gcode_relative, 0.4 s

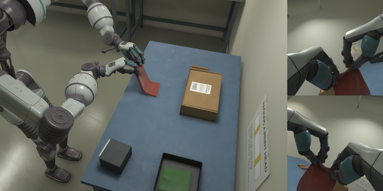R 592 247 1010, 72 32 -61, 56 25 79, 0, tips 23 56 150, 30 75 156, 5 70 156. L 593 327 1010, 72 -31 -62, -58 23 -78, 0, tips 23 -55 150, 30 -74 156, 6 -70 155. Base. Camera 950 -733 1939, -20 65 -74, 96 29 0

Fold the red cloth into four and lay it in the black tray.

T1 G91 G1 X41.2 Y-6.6 Z41.9 A0.1 B-0.8 C0.0 S0.0
T2 G91 G1 X41.0 Y-6.7 Z42.2 A-0.2 B-1.1 C-0.1 S0.0
